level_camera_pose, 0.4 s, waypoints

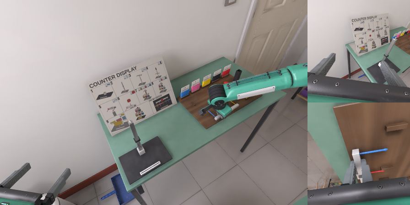R 283 712 524, 30 94 17, -51 0 86, 13. L -341 415 154, 8 40 91, 99 9 -13, 110. Base. Camera 1515, -8 74 67, 99 11 0
R571678381530594517449500586013 L415604288508540591599509487110 B500500500

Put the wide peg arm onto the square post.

R570676381530594517449500586000
